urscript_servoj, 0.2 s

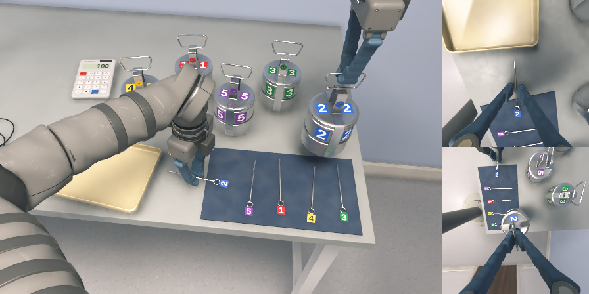R joints 103 16 -93 78 -116 114 -62, 575 -35 1068, 0 0 -100, 100 -6 0, 0. L joints 72 44 -89 92 -132 95 -101, 551 243 815, 1 0 -100, 85 -53 1, 9. Camera 98 222 1490, 62 -5 -79, -7 -100 1
servoj([1.7931, 0.2805, -1.6252, 1.3616, -2.0179, 1.9867, -1.0876]) # right
rq_move(255) # right
servoj([1.2643, 0.7635, -1.5460, 1.6103, -2.3116, 1.6583, -1.7660]) # left
rq_move(237) # left

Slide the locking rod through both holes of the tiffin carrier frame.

servoj([1.7952, 0.2799, -1.6254, 1.3609, -2.0176, 1.9885, -1.0887]) # right
servoj([1.2372, 0.8239, -1.5450, 1.7129, -2.3254, 1.6643, -1.7615]) # left
rq_move(235) # left
